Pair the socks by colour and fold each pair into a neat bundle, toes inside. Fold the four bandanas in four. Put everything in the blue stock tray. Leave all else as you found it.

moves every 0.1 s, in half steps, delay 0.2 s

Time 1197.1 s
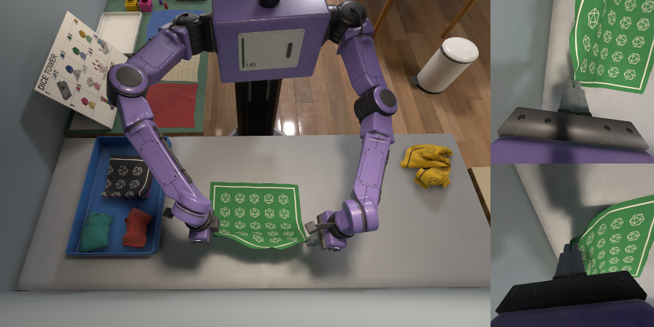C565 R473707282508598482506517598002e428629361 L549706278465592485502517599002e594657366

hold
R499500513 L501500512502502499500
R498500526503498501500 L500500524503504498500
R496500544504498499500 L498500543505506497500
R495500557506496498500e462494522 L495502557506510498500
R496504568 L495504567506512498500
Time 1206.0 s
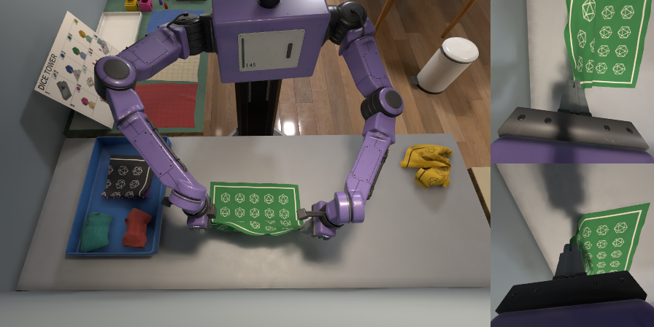C565 R471710291509598485502515599002e421627365 L546713287467594491513514598002e600661368

R500500500
hold
hold
hold
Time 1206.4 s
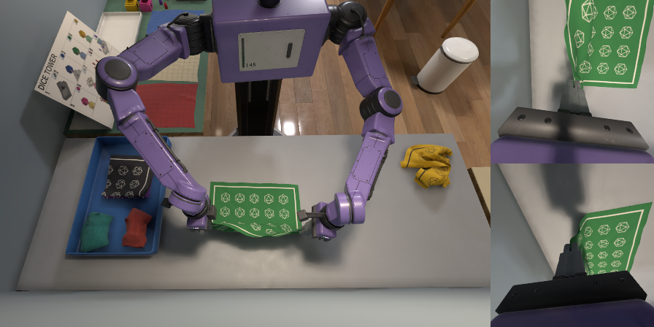C565 R471710291509598485502515599002e421627365 L547713287467594491513514598002e600661368

hold
hold
hold
hold
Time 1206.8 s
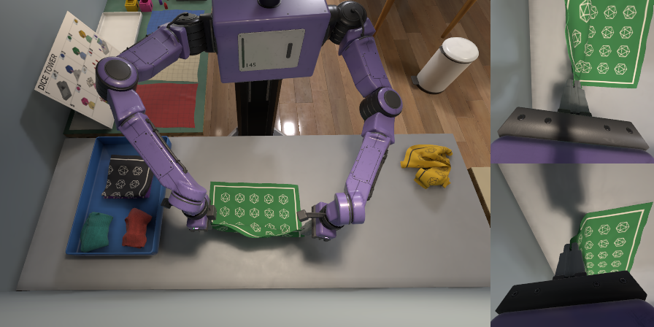C565 R471710291509598485502515599002e421627365 L547713287467594491513514598002e600661368

hold
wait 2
R499500503 L499500503
R499500513 L499500513
R500500524 L500500524500502500500
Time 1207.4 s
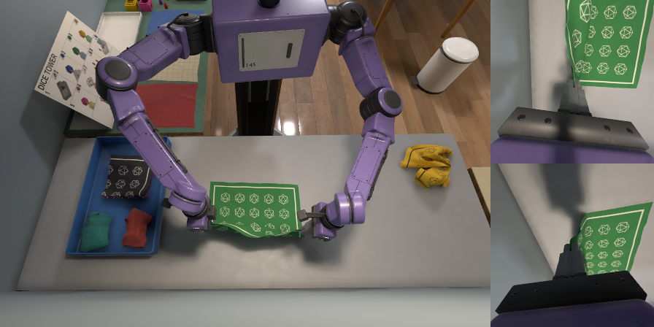C565 R471710291509598485502515599002e421627365 L547713287467594491513514598002e600661368

R500500542499498498500 L500500542500504500500
R499498554496496498500 L500500556499506498500e548520523
R498500564496494498500 L500502566497508499500
R498502567494494499500e453496537 L499504569497512499500
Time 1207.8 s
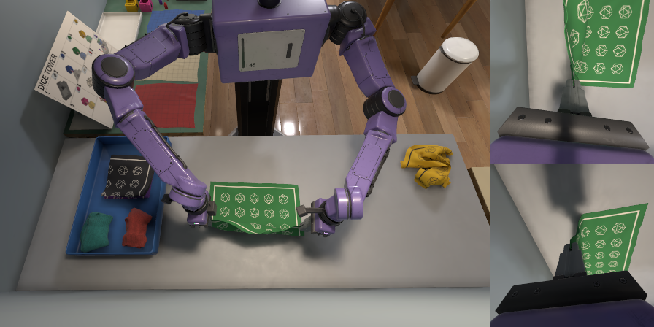C565 R470710296510598485501515599002e417626367 L546713292467594491515515598002e606662371

R498510567493494500500 L500508566493514500500
R500518566490494500500 L500514563490516500500
R499530562486494500500 L499522559484518501500
R499540559481494501500 L500532556477520502500
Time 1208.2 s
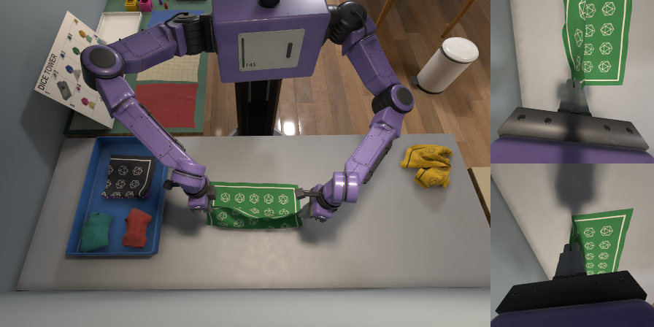C565 R470711307511597480498520598002e410625373 L546714303467594489522519596002e615666376

R500548556478492500500 L498538553472522502500
R500552556477492502500e466526528 L498542550470522502500
R500556553477490502500e468534524 L498544550468522500500
R499556552477490502500 L499546547470520499500
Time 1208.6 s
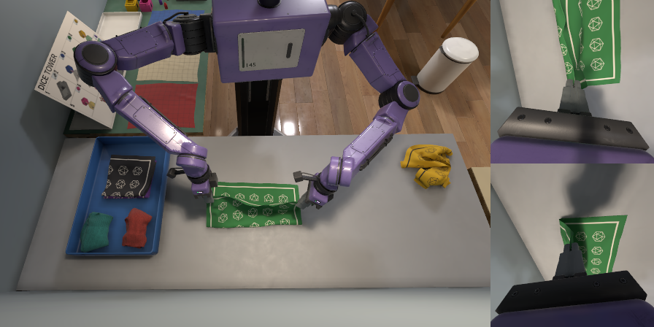C565 R470718316511595470494531595002e405628378 L546720312464591480532532589002e623670384

R499556547477490502500 L499548547471520496500
R499554547478490503500 L499550544473518497500
R499556544480490502500 L501552543474518494500
R500556542480488502500 L499554540475516495500e520526542
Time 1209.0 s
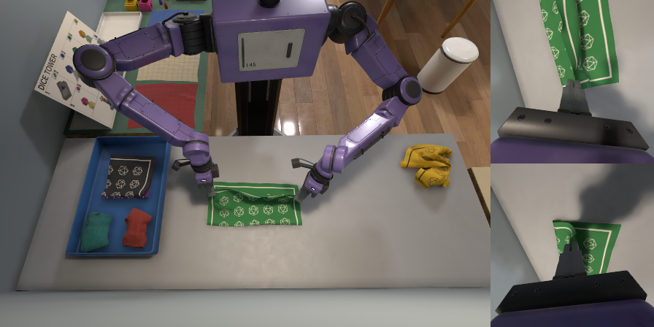C565 R470727324512590459488543590002e400634382 L546727319463588469542546578002e629674392

R500556539480488502500 L499556537477514494500e516528540
R500554534480488502500 L500554534479512495500e511526536
R499546527482490503500 L499546527482510495500
R499536520487492502500 L500536522485510496500
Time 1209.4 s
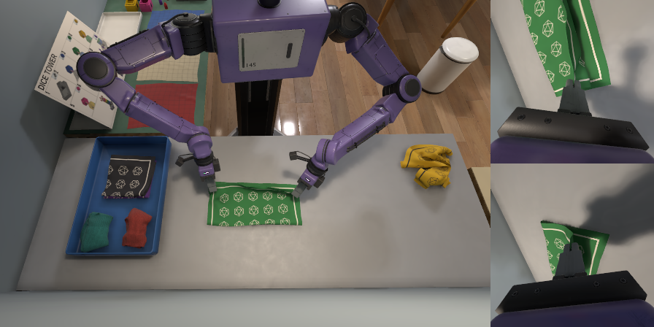C565 R470736331514585450482552583002e398641383 L546736326462584461550554568002e632678398

R499522513491494501500 L501524512
hold
hold
hold
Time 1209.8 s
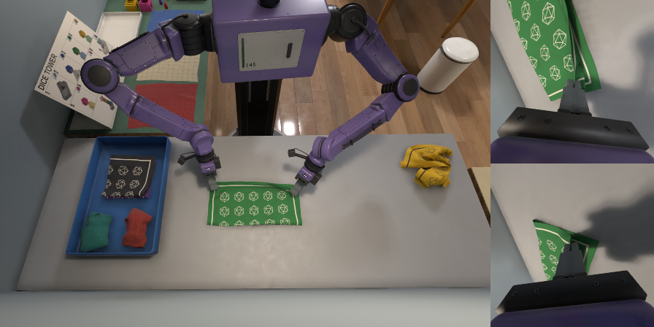C565 R470741334515582445479557579002e398645384 L546741328462582457553557562002e633680401

hold
L500500507
L499500513
R499500503 L501500519
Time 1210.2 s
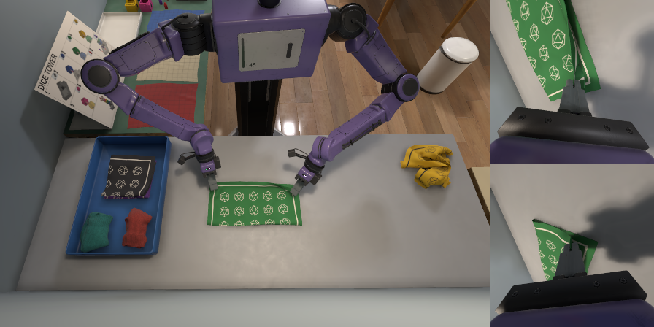C565 R470741334515582445478557579002e398645384 L546741328462582457554557562002e633680401

L501500519
R499502503 L502502520
L501502519
L502502513
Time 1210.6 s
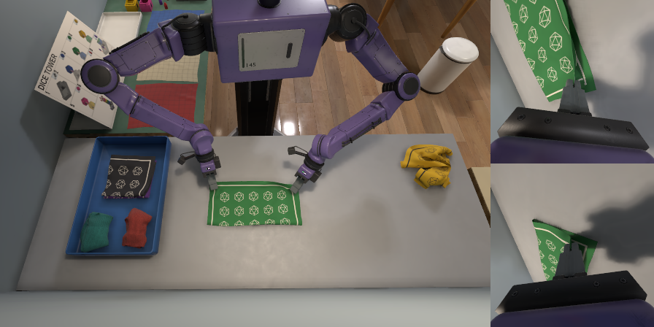C565 R470741334515582445479557579002e398645384 L546741331462582457553557562002e634680403

R501500502 L500500507
hold
hold
hold
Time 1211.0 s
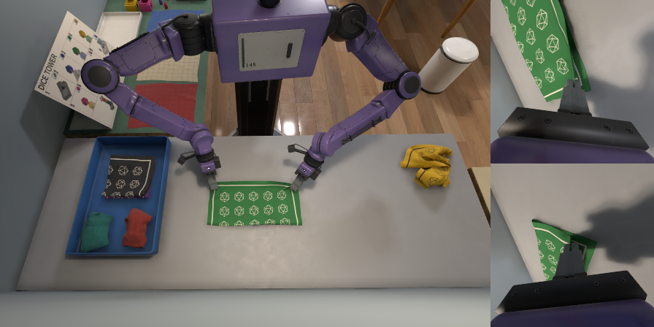C565 R470741334515582445479557579002e398645384 L546741333462582457554557562002e635679404

R500500500500500500507 L499500498500500500510
R500498500500500500513 L501498497499500498513
L499498496
R499498498500500500507 L499498496500500500507
hold
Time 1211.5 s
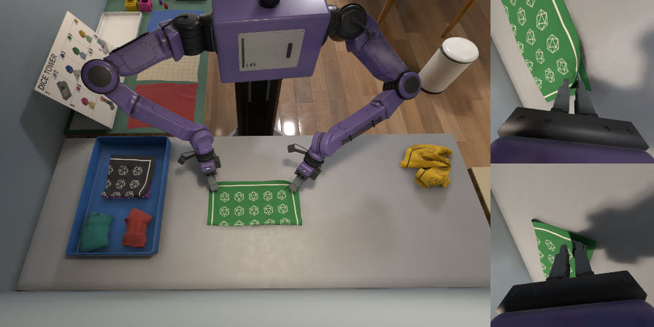C565 R470741334515582445479557579015e398645384 L546741333463582457554557562015e635679403

L501500497
hold
hold
hold
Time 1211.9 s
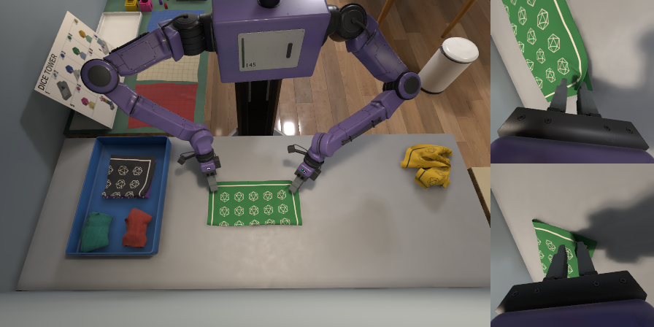C565 R469741334515582445478557579022e398645384 L546741332462582457554557562022e635679403

R499490506500500500503 L505490504500500500503
R496480515500500500505 L510480510500500500505
R493464525 L518464519
R491456533500500500504 L521456527500500500504e526478523
R493454529 L520454525
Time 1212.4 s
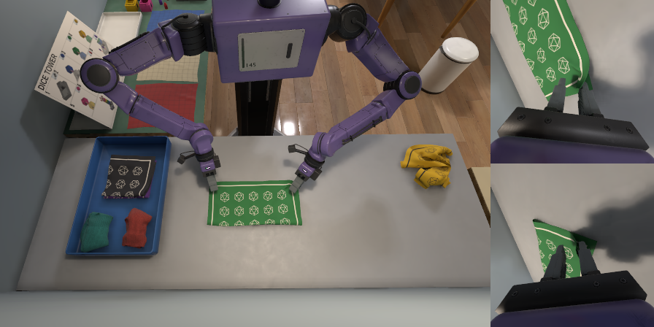C565 R469739335515582445478557579027e396644387 L547739333462582457554557562027e636678404

R497462524500500500503 L514460520500500500503
R500472510501500502500 L507472510503498501500
R504480502502498503500 L499480503504494502503
R505484494503494505500 L494486499507490503500
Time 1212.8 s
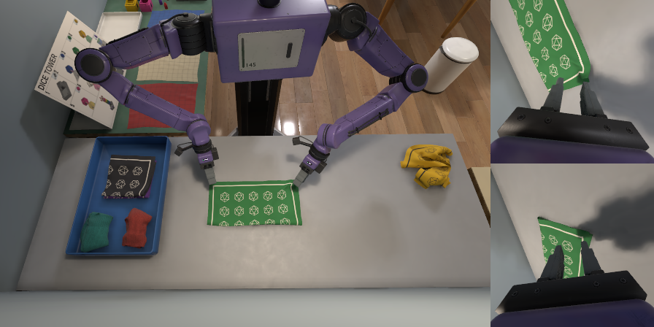C565 R468732340515582445478557579034e392643394 L550732337462582457554557562034e640674407

R510486490505492507505 L490486500508486504500
R513488486506490508500 L486488500511482505500
R517490483507488510503 L483488500513478505505
R520490479508484512500 L479490498517474507500
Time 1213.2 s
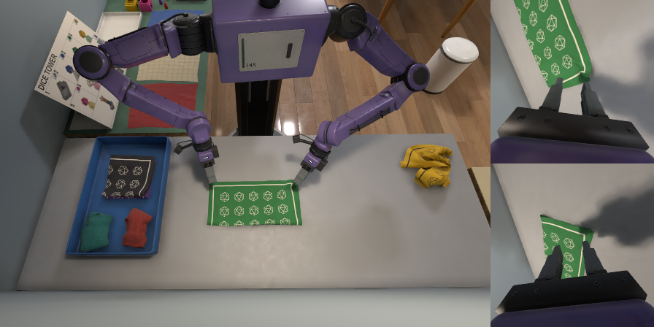C565 R469730339515584447475555580039e393641392 L549730337463583458549556567037e639674406

R521490478511482512500 L476490497518470509500
R523490477511480512500 L474492498520466508500
R525492476512480514505 L473492499520464508505e472520473
R527492476512478514500 L473492499520462508500e466522472
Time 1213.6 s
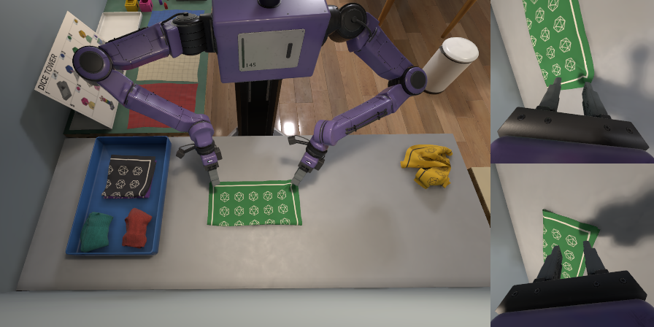C565 R472728336513587452464549580042e398636385 L546728337466585460536551578042e636676402

R529492472514476513500 L470494499521460510500
R529494472515476514500e547470455 L469494497521458510500
R528494471515474514504 L469496497523458508504
R528496471514474513500 L467494498522458507500
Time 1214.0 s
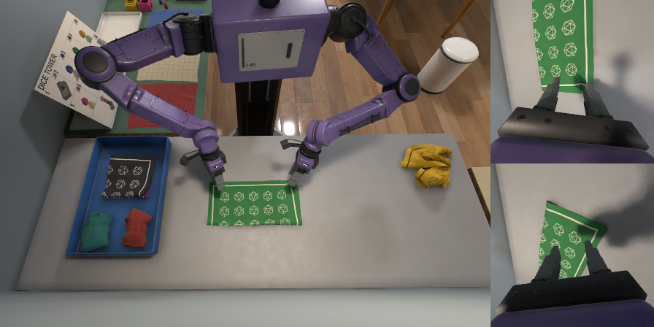C565 R476727332512591460451540577047e405630377 L541727337470588464515542589047e630680397

R528494471515474511503 L469494497522456507503
R529496472514474510500 L468496500520456508500
R529496472514474510500 L470498499519456506500
R529498472514476510500 L470498499518458505500
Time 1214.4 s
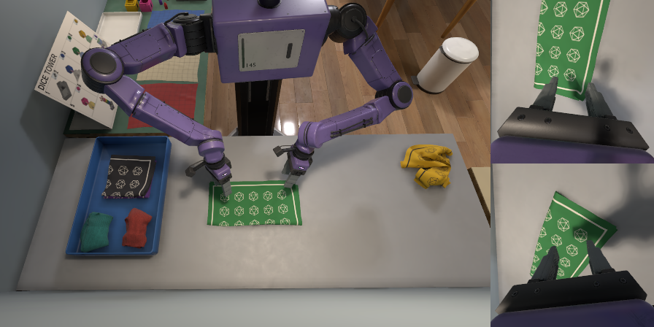C565 R481726327510595470438530572054e413627371 L536726336475591468491530595054e624682392

R528498473514476510505 L472498498518460505505e458514478
R526498475513478508500 L473498499515462504500
R526498477512478506500 L474500498515464504500
R524500478511480505500 L476500500514464503500
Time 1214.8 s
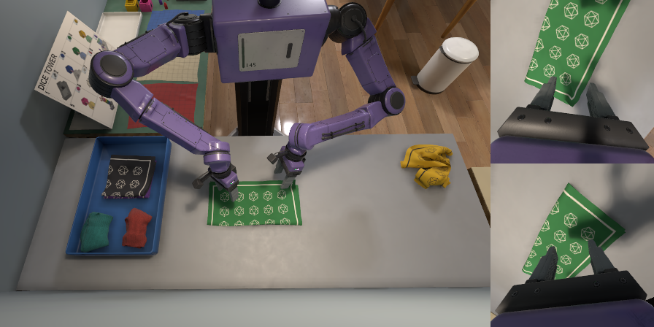C565 R486726322509597479427521565059e420625366 L531726336479594472468520592059e617684388

R521500478511480505505 L476500500514464503505
R521502478511480505500 L476500500513464501500
R521502478512478504500 L476502500511464502500
R522502480512478504500 L476504500511466502500
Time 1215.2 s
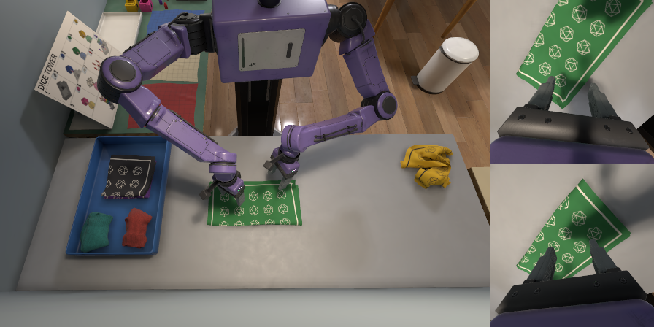C565 R490726319508599486419514557064e425627362 L527726336482595476449512585064e611685385

R522504480512478504505 L477506499511466502505
R521506478511480505500 L477506499511466502500
R523506477512480504500 L476504497511464502500e462512490
R523506477512480504500 L476506500510464500500
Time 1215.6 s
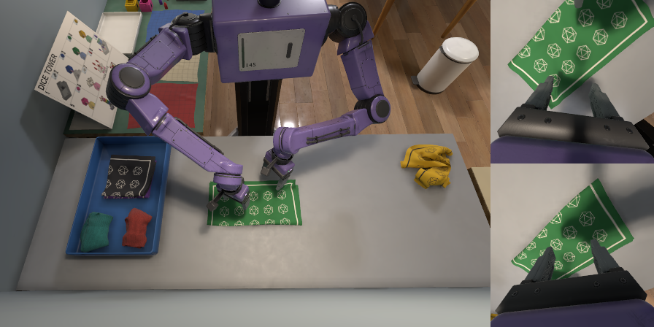C565 R493727315506600494412508547069e431630359 L523727336486597479433506574069e606686382

R524506478511480502505 L476506500512464499505
R522508480511480502500 L476508500510464500500
R522508480513480501500 L477508499510464500503
R521510478513478501500 L477510499509464499500
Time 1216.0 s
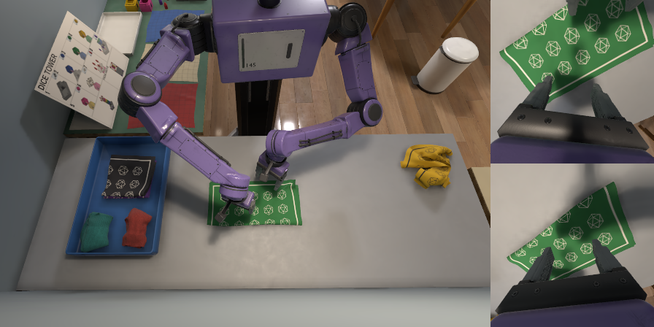C565 R497728311505600502407504537074e437634356 L519728335489598483419502559074e599687381

R523510477513478501505 L477510499509464499500
R523512477512480499500 L474512498509464499500
R522512480512480499503 L476512500509464499505
R522512480512480499500 L476512500508464497500
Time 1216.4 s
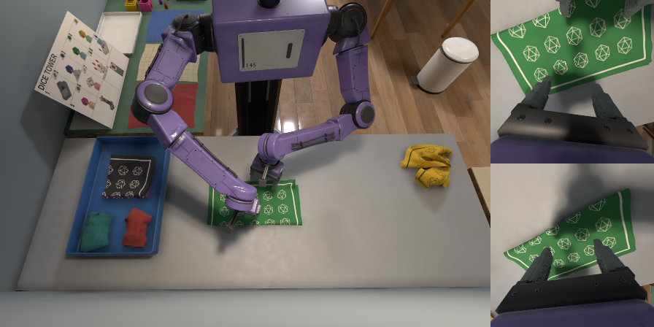C565 R500729308503599510403501526079e444639354 L516729335493599486409499541077e593688379

R522512480512480499500 L476512500508464497500
R522514480512480499500 L477512499508466497500
R521514481512482499503 L480512499506468498503
R517512483509484499500 L483510500503474498500e468508503
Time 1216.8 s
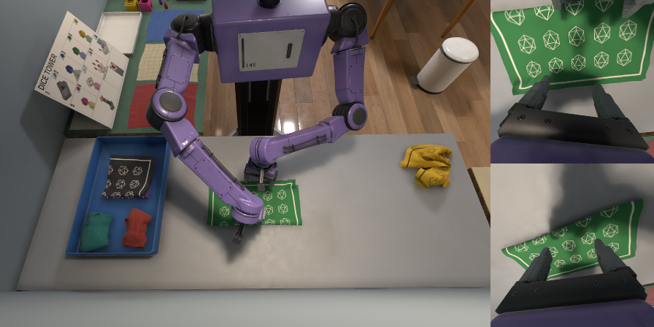C565 R504731304502599517401500515082e453645353 L512732335497599490402499522082e587688379

R514508488506488498500 L486508500503478498500
R508506494
hold
hold
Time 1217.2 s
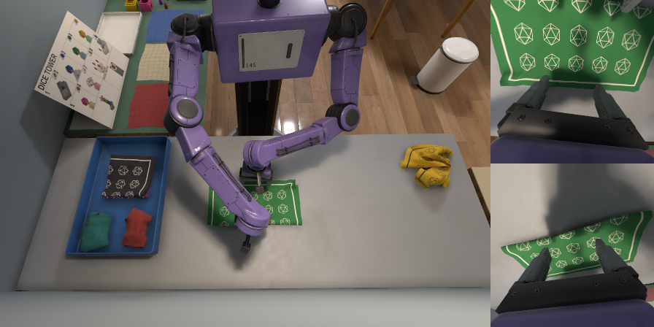C565 R507733302501597522400500506085e460650353 L509733335499600493400500507085e582689379

hold
R500506500 L500508500
R501512502500498500500 L500514500500498500500
R502524503 L498526501
R503530505500496500500 L498532501500496500500
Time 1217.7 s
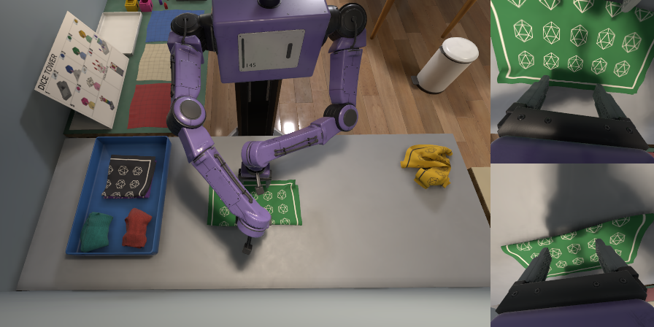C565 R507734301501597522400500505085e460651353 L509734335500600493400500505085e582689379

R502538506 L497540499500496500500
R503542508500496500500 L497542499500496500500
R503542508500496500500 L497542499500496500500
R502540506500496500500 L497540502500496500500
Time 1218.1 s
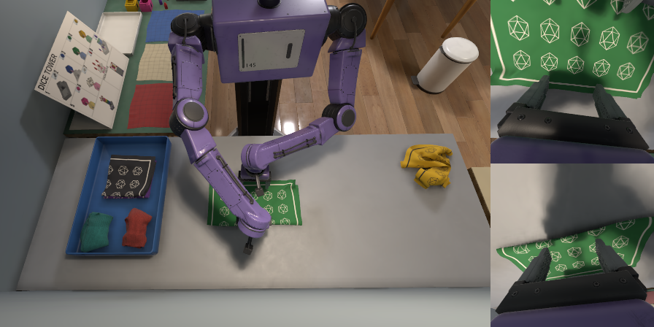C565 R507739302501597523400500503085e462654353 L508739335500600493400500503085e580692381

R502530506 L498530501
R501520504498496501500 L498522501
R499518506 L500514500498498501500
R501512502 L499512498
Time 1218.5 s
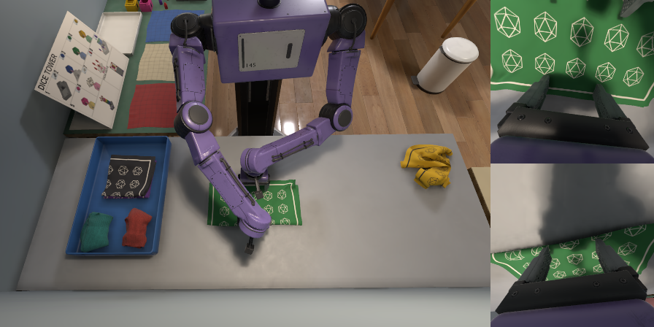C565 R508744303501597523400501501085e464657354 L508745335500600493400500501085e579694383

R500506500500500500500
R500504500
hold
hold
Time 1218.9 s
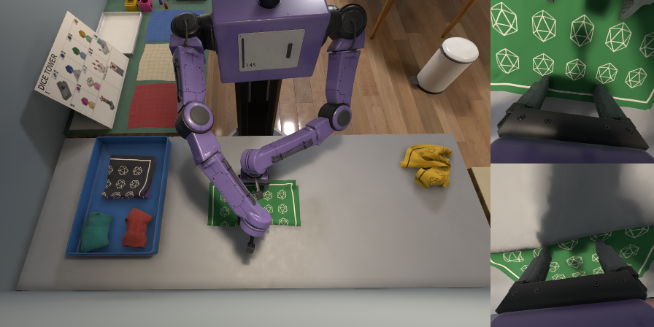C565 R508746304500598522400500500085e465658354 L508746335500600493400500500085e579694383

R500504500500500500491 L500506500500500500492
hold
L502506499500500500492
hold
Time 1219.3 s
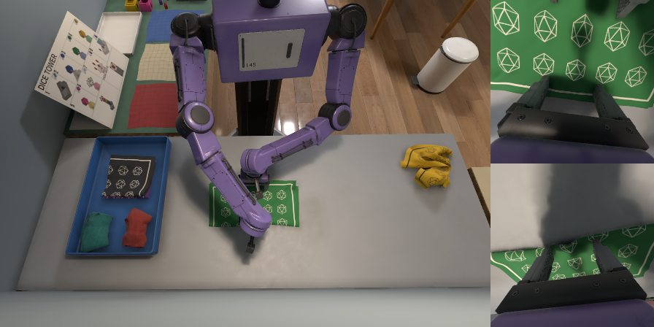C565 R508746304500598522400500500076e465658354 L508746335500600493400500500077e579694383

hold
R500504500502500499493 L502506499500500500492
hold
hold
hold
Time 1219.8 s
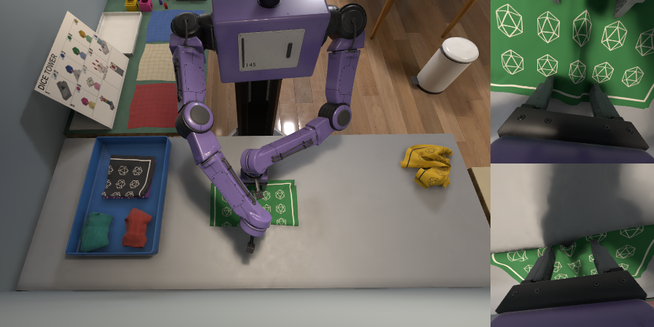C565 R508746304500598522400500500069e465658354 L508746335500600493400500500069e579694383

hold
R500504500500500500492 L502506499500500500492
hold
hold
